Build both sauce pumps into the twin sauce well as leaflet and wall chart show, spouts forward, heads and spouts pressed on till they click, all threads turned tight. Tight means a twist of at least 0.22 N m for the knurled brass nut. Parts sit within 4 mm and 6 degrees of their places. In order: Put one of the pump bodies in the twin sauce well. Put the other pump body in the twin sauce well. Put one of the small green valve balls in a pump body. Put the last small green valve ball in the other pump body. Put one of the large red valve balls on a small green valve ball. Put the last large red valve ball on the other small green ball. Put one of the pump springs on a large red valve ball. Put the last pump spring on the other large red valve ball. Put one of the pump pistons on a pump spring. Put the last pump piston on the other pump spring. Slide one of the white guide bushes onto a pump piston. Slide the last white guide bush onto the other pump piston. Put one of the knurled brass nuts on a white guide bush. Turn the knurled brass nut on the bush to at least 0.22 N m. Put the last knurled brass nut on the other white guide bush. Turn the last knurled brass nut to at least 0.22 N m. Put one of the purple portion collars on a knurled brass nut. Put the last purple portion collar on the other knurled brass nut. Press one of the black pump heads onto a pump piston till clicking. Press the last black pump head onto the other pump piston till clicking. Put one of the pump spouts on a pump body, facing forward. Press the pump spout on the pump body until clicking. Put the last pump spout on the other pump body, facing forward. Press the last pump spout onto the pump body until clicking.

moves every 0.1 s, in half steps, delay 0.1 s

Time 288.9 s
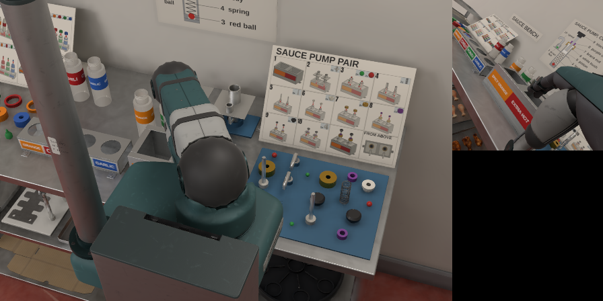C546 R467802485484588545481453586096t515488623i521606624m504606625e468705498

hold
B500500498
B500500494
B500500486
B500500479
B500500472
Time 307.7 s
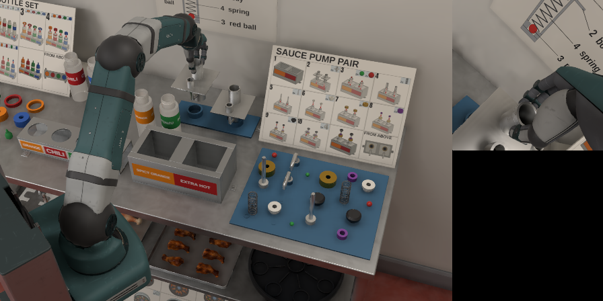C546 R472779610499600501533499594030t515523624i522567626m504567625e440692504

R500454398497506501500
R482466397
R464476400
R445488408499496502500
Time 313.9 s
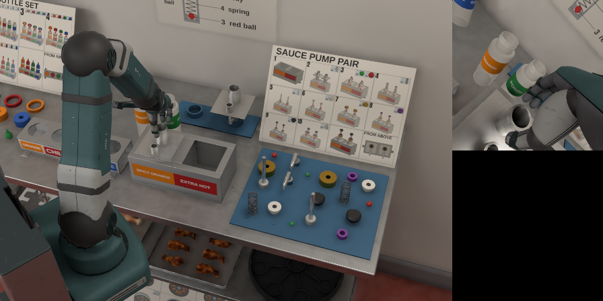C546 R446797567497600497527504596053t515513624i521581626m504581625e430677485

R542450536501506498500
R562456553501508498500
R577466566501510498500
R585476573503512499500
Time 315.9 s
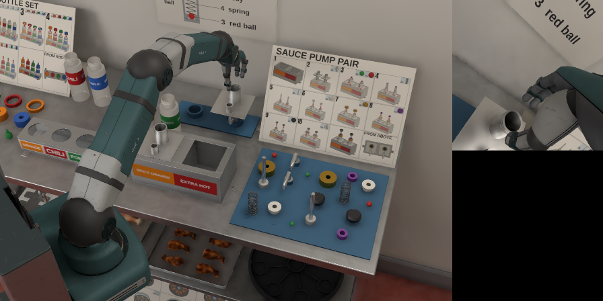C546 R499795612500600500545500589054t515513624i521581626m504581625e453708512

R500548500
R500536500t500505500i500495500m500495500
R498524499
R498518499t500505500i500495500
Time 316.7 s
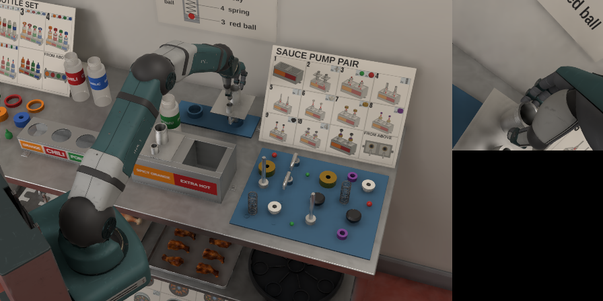C546 R498806612500600500545500589038t516519624i521573626m504573625e454712514

Ri500494500m500496500
R500500500t500504500i500494499m500496500
Rt500499500i500499499m500496500
Rt500499500m500495500
Rt500507499i499495499m500499500
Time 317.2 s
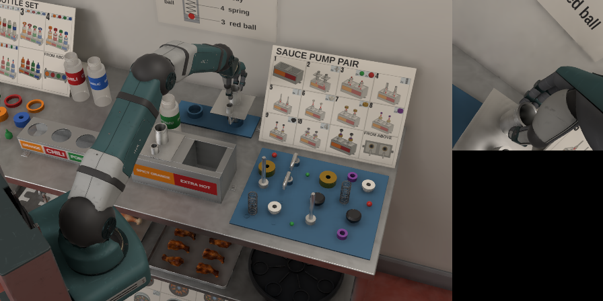C546 R498806612500600500545500589033t515520624i521568625m504569625e454712514

Rt501519496i499488497m500497498
R500500500t502521495i499488497
Rt502521495i500487497m500495498
Rt502521495i500485496m500494498
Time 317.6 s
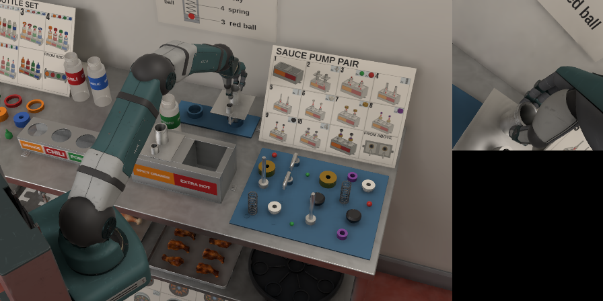C546 R498806612500600500545500589030t515523624i521567625m504568625e454712514

R500496500t502521495m500493498
R500492500t502522494i499484495
R500484500
R500478500t502526492i498482494m501492497
R500468500t502528491i498480493
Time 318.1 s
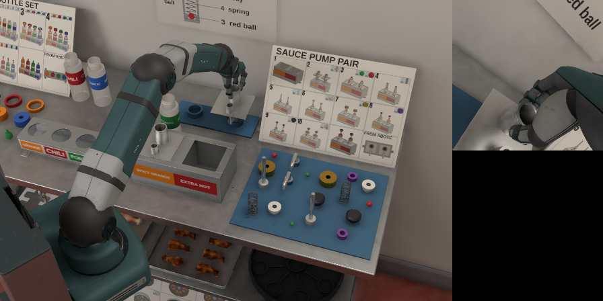C546 R498805612500600500545500589030t515523624i522567625m504568625e454712514

R499462497t502529491m501492497
R497448489
R494440478
R486434457498500499500
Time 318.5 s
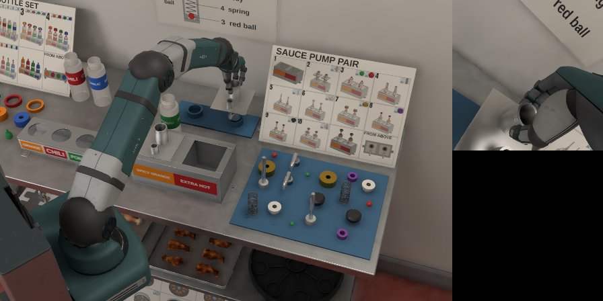C546 R498799611500600500545500589030t514523624i521567625m504568625e453708512

R477432436
R471432418
R468436409
R465442401497500501500
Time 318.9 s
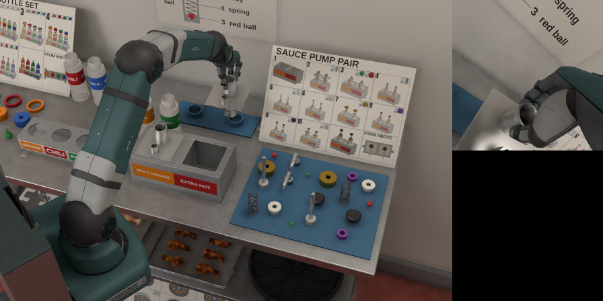C546 R494787600501600500545500589029t514523624i521567625m504568625e449694502

R466448399496500500500
R466454396
R466460396
R463468393497502501500
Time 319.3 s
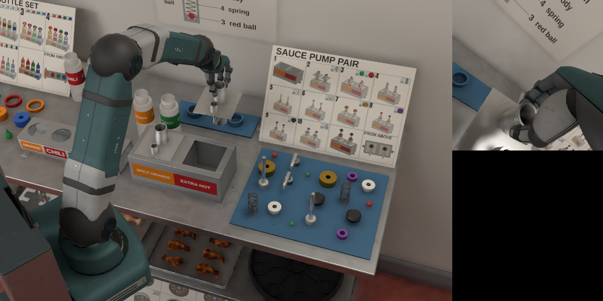C546 R487777580501600499545500589029t514523624i521567625m504568625e441679486

R464476395
R470494413
R478512434496500500500
R489542463t504529490i499480493
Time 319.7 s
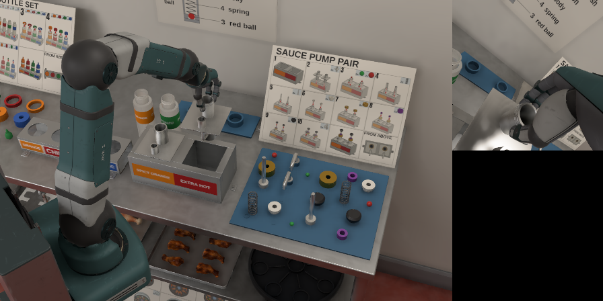C546 R479773560502600499546500589029t514523624i521567625m504568625e433671469

R497564485
R500580496
R501582498
R499568497
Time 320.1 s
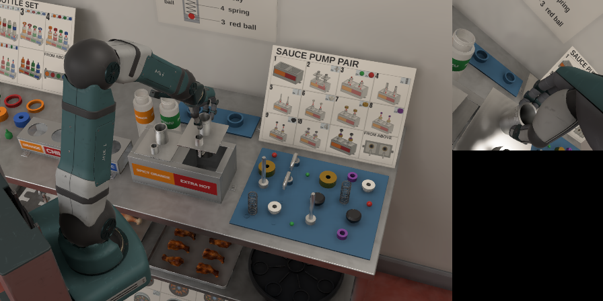C546 R477786555502600498546501589029t515523624i522567625m504568625e435672473

R501546498
R501520498
R499504497
hold
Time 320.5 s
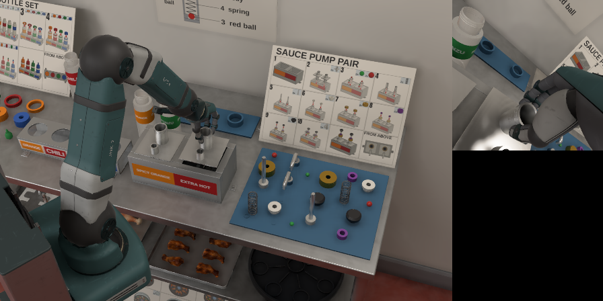C546 R477797555502600497546502589029t515523624i522567625m504568625e439676480

hold
R501500498
R501504498499502502500
R501508498
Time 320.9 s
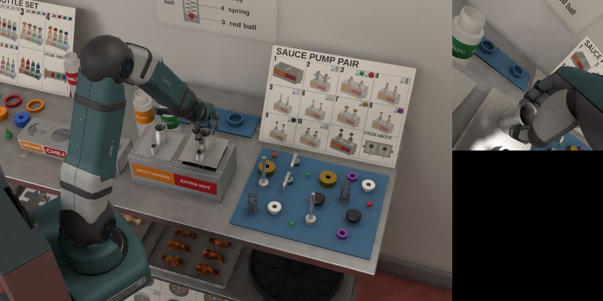C546 R477797555502600498546501589029t515523624i522567625m504568625e439676480

R501508498
R501508498
R499506497
R501506498
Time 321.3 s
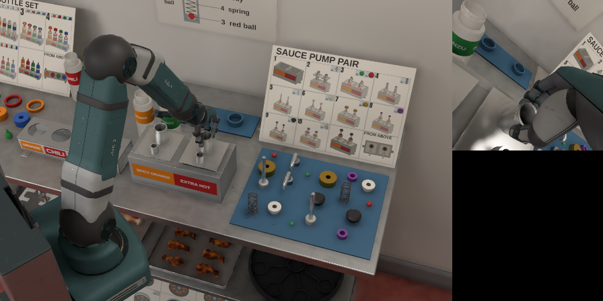C546 R477800555501600497546502589029t515523624i522567625m504568625e440677482

R501504498
R500502500
hold
R499498497
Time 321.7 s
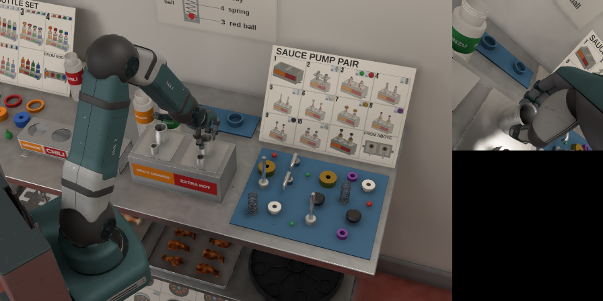C546 R478802555501600497546502589029t515523624i522567625m504568625e441678483

hold
hold
R500494500
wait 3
R501500498t503524493i499482494m500493498
Rt501511498i499492498m500497499
R501500498t500499500i500501500m500501500
Rt500497500i500503500m500503500
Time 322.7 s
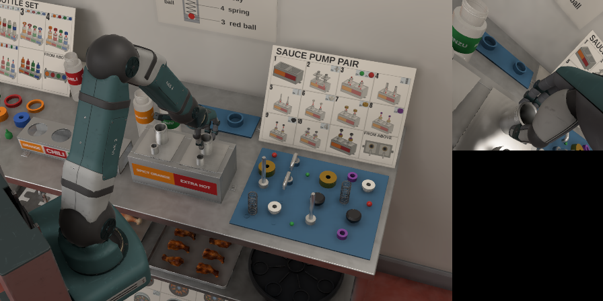C546 R477802555501600497546502589030t515523624i522567625m504568625e441678484

R499502497t500496500i500505500m500505500
Rt500490500i500513500m500512500
Rt500491500i499512500m500510500
Rt500495500i499508500
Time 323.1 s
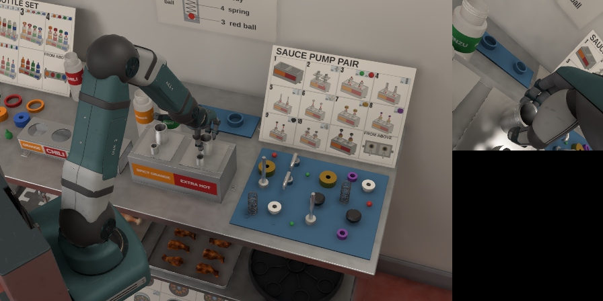C546 R477803555501600497546502589041t515518625i522573626m504574625e441678484

Ri499502500
Ri500499500
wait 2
R500498500
R500492500
R500484500
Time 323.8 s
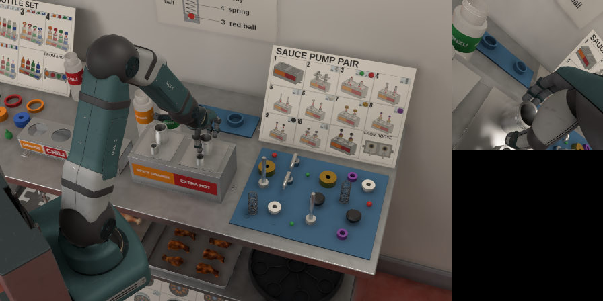C546 R477803555501600497546502589053t515513624i521580626m504581625e441678484

R500474500
R500464500
R500458500
R500456500
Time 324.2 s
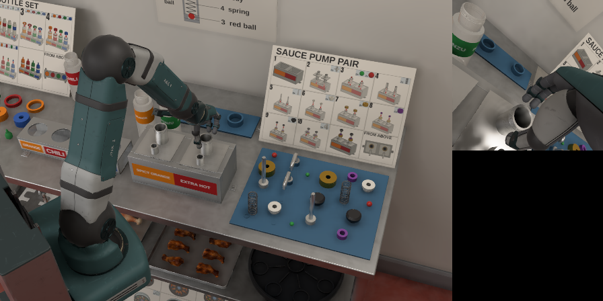C546 R477798555501600497546502589053t515513624i521580626m504581625e439676480

R500468500
hold
hold
hold
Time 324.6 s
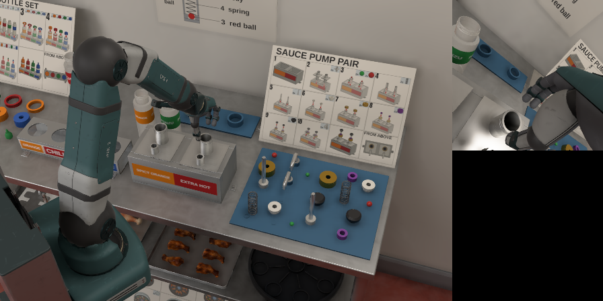C546 R477791555501600497546502589053t515513624i521580626m504581625e437674476

hold
hold
Rt500499500i499503500m500497499
Rt500492501i498510501m501484492
Rt500483500i496519500m501469475
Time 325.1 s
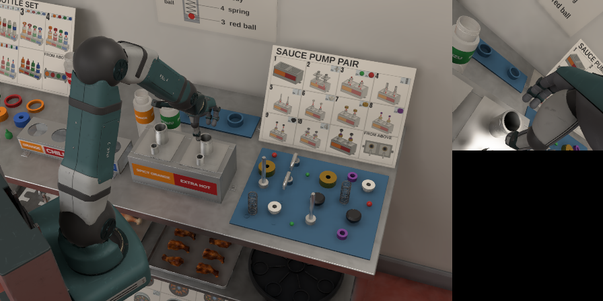C546 R477791555501600497546502589053t515512625i521582626m504579624e437674476

Rt500480499i495520498m502467457
Rt500482498i496514498m503479463
Ri498508498m502493475
Rm500498492
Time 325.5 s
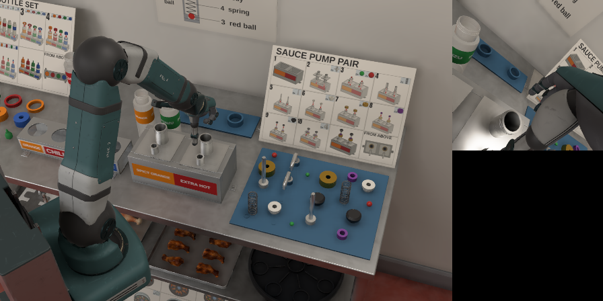C546 R477791555501600497546502589068t515490624i516603624m506544582e437674476

Rm500500495
R501498498t500506501i499497501m500500497
R505486499t500516502i499488502
R512474500500502500500t500516501
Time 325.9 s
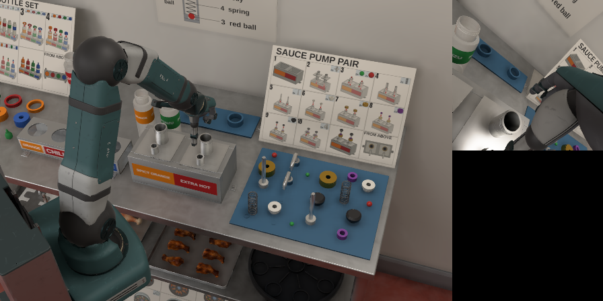C546 R477791555501600497546502589068t515491624i515604624m506544575e437674476

R531470499500506500500t500512500i500487500
R555476497500512500500t500509500i500490500
R581490496500516500500t500512500i500490500
R600504496502520501500t500514500i500488500
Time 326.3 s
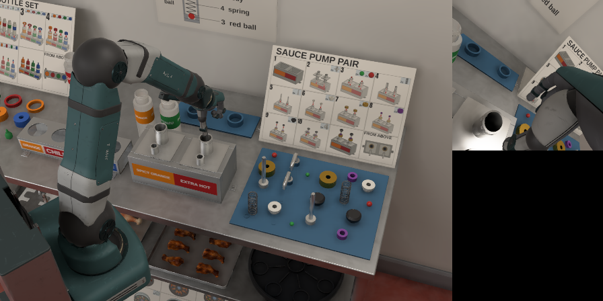C546 R485786554501600497551502586043t515507625i515588626m506544575e437673474

R610518495503522499500i500489500
R612526494503520499500t500509500i500489500
R611532493501518498500t500508500i500488500
R609538492501518498500t500509500i500494500
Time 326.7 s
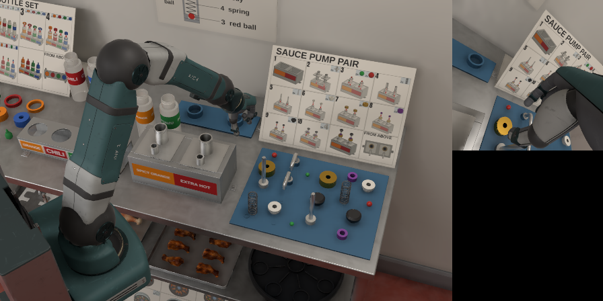C546 R506790554500600498563502577023t515521625i515575626m506543574e447678479

R606546493501518498500t500503500i500493500
R604550494503516499500t500504500
R599556493501514498500t501503499i501493499m500500499
R597562492501514498500t500502500i500498500m499500500
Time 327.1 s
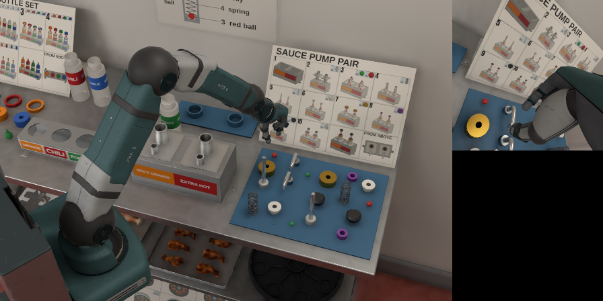C546 R527799553499600499572501569013t515527625i515567626m506543574e460686484

R590570493503514499500m499500500
R582576495503512499500
R568580496501508498500
R551580495502506497500m501500500
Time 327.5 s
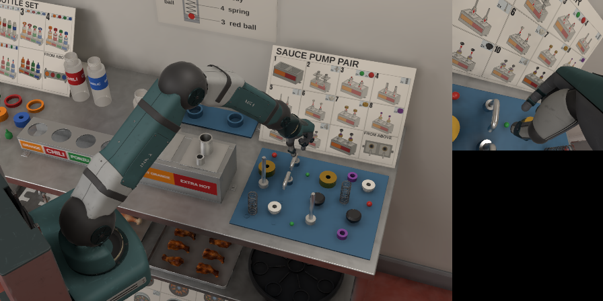C546 R545813552499600499578501563011t515528625i515565626m506543574e472700489

R530568497
R515552497501502498500
R505530499
R503512499
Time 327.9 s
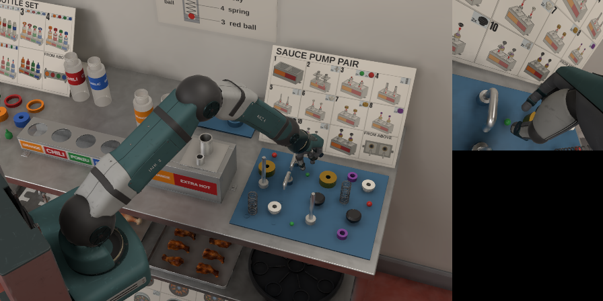C546 R550826551500600500579501561011t515528625i515566626m507543574e480711492

hold
hold
R502520501
R502540504
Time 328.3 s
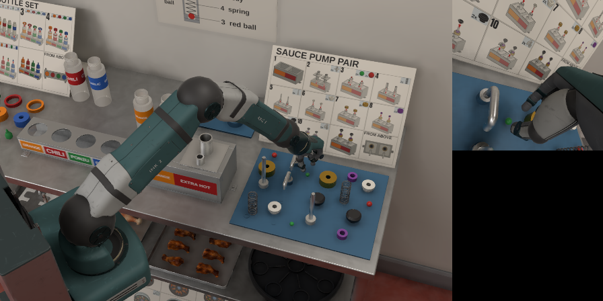C546 R551827551500600500579500561011t515528625i515566626m507543574e480712492

R501544503
R499532502t500506500i501493500
R498522499
R500516500t500506500i501493500
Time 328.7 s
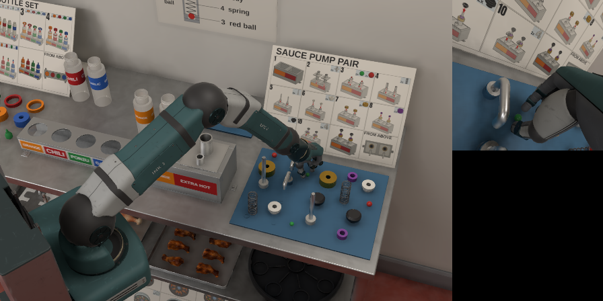C546 R551835551500600500579500561008t515530625i515563626m507543574e482717494

Rt500506500i501493500
Rt500506500i501494500
Rt500503499i500496499
Rt501506497i501493496m500500497
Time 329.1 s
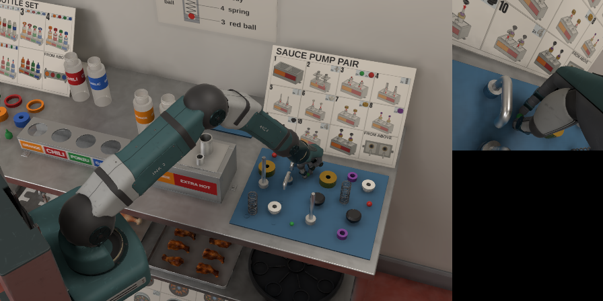C546 R551836552500600500579500561001t515535625i516557627m507543574e483719494

Rt501507497i501493496
Rt501510497i502490497m500500497
Ri501491498m500500497
hold
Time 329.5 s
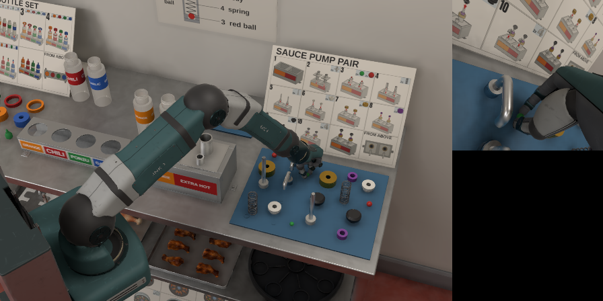C546 R551836552500600500579500561000t515535624i516556626m507543571e483719494

Rm500500497
hold
Rm500500497
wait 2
R499492497t500508498i501492498m500501498
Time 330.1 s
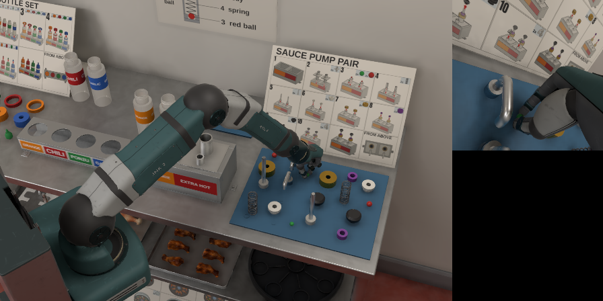C546 R551836552500600500579500561000t515535625i516556626m507544567e483719494

R498476499i501493498m500501499
R494450499
R484430500501498498500m500500501
R465418500501496498500t501507499
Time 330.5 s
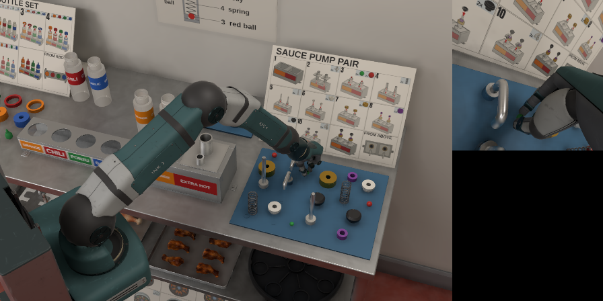C546 R550831551500600500579500561001t515535625i516556626m507545565e481715493

R445414503501494498500i501493498m500499502
R427418501501492498500
R416426502502490497500
R408436502501488498500
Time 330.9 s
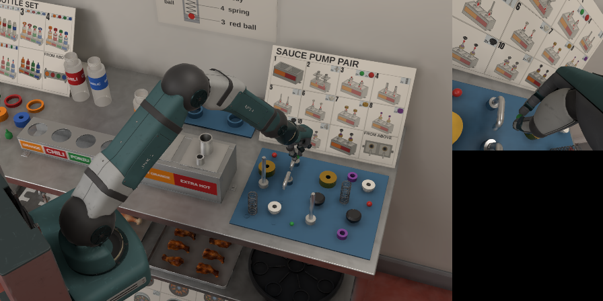C546 R540814552502600501577498564000t515535625i516556626m507544567e472700490

R401442502503488499500
R398450503503486499500
R394454503503486499500t502507498
R393460504503484499500
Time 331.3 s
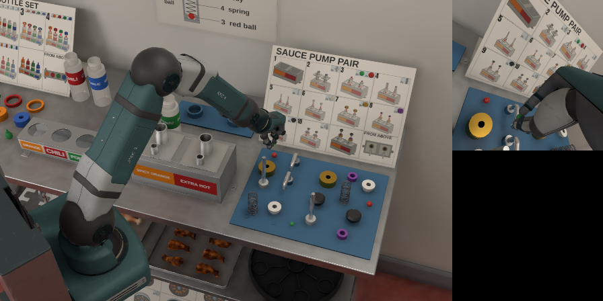C546 R521802552504600504571494570000t515535625i516556626m507544567e459686485

R390464505503482499500
R390468505503480499500
R387472503503480499500
R387476503503480499500
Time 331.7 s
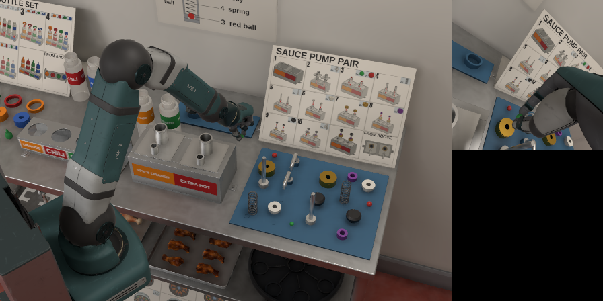C546 R500794553505600506562492578000t515535625i516557626m507544567e446678479

R386478505503478499500
R385482507503478499500
R383488506503476499500
R381494505503474499500
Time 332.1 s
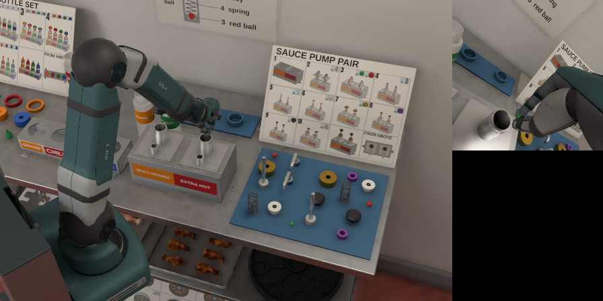C546 R478790553506599509550489586000t516535625i516557626m507544567e436672473

R381500505504474500500
R384508504504474500500
R389518504502474501500
R406530505502478501500
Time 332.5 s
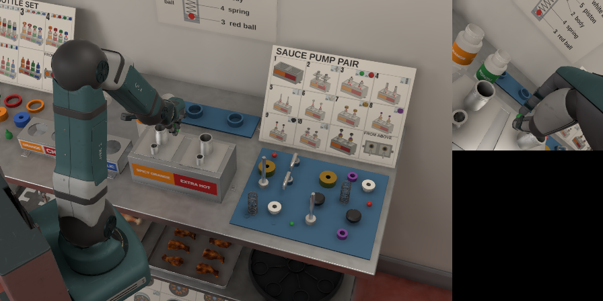C546 R456789554505599513533486593000t516535625i516557626m507544567e429670470

R430540505502484501500
R457546502
R478546501502496501500
R493540500
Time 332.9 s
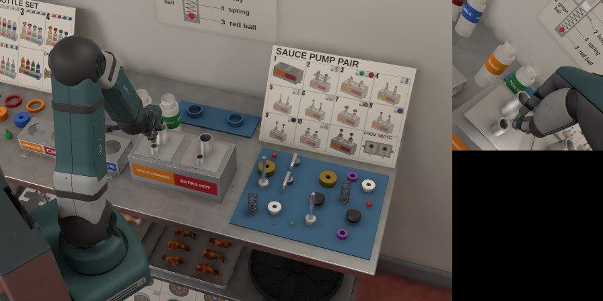C546 R442797555504599514522485596000t516535625i516557626m507544567e427672476

R497528501
R497516501t500507498m500500501
hold
hold
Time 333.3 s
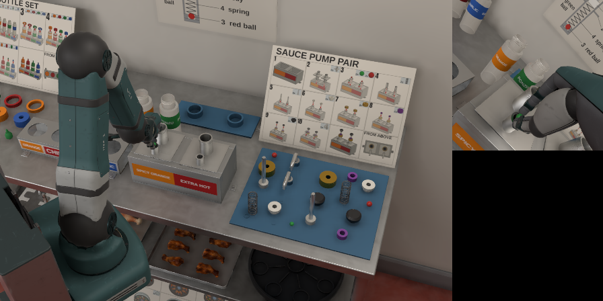C546 R441803555503599515522485596000t515535625i516557626m507544567e428675482

hold
Rt501505499i501495499
Rt500502500i500498500
Rt500499500i500501500
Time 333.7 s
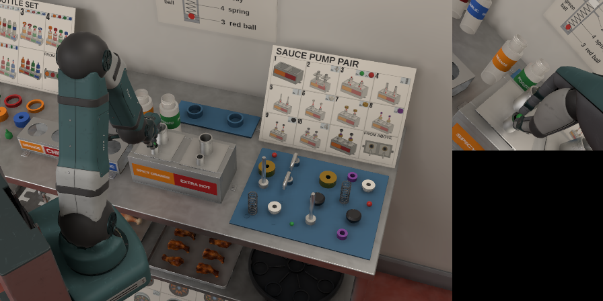C546 R441803555503599515522485596000t515535625i516557627m507544568e428675482

Rt500496500i500503499
Rt500494500i499506500
Rt500492499i499507498m500500502
Rt501492500m500499503
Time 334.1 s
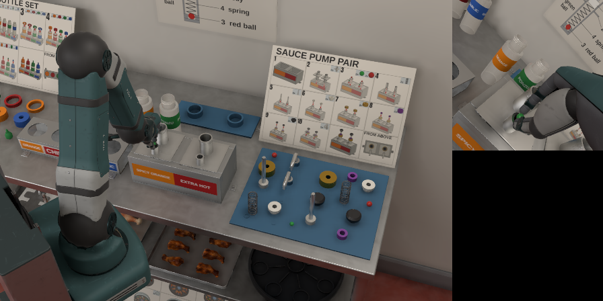C546 R441803555503599515522485596003t515534625i516560626m507544568e428675482

Rt501494499i500501499m499500505
Rt500501500m499499503
Rt500504500m500500502
Rm500501502
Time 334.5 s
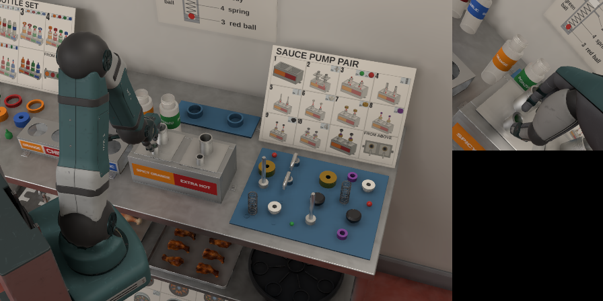C546 R441803555503599515522485596012t515527624i515564625m506543573e428675483

Ri500499500
hold
R500496500
R500478500
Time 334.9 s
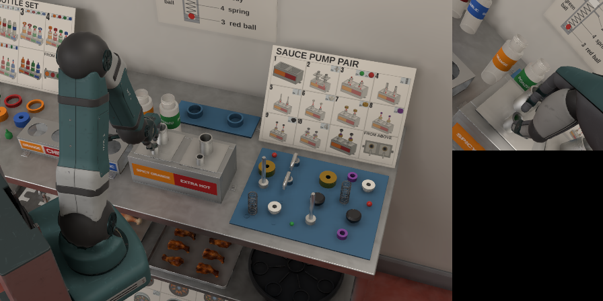C546 R441803555503599515522485596008t515530624i515563626m506544574e428675482

R501460498t500498500i500502500
R510450494500502500500
R523454488497506501500
R545464478497514501500
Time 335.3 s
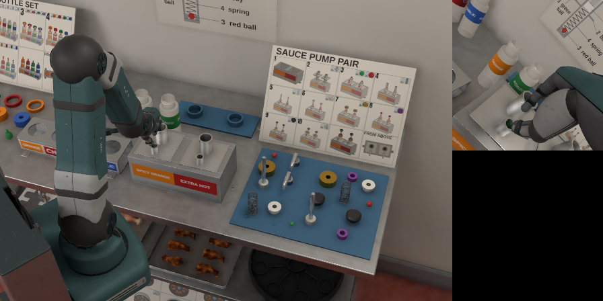C546 R441796554504599515522485596010t515530624i515564625m506544574e427672475

R568476468499520502500
R587490458498526499500
R597502453497528501500
R601512450497530501500
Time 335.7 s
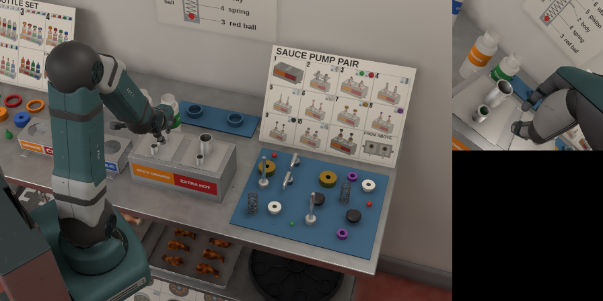C546 R453791548504599513534486593011t515529624i515565625m506544575e428670467

R604518450497530501500
R605522448496530500500
R604526450496528500500
R602530449497528501500
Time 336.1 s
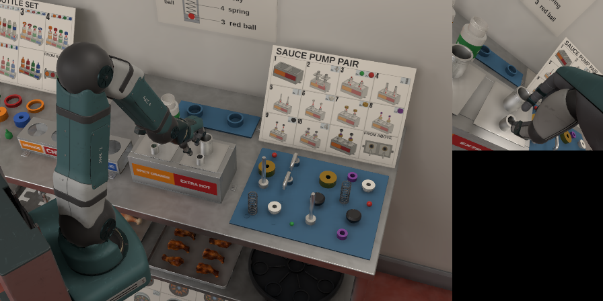C546 R472794538505599510553488584011t515529624i515565625m506544575e433670467

R604532450497528501500
R602534449497528501500
R602536449497528501500
R602538449497526501500
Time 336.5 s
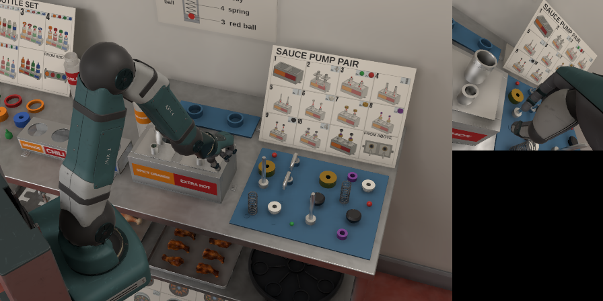C546 R492800529506600507569491572011t515529624i515565625m506544575e443673470

R600540448497524501500
R598544448497524501500
R595546449498522499500
R594550451498522499500
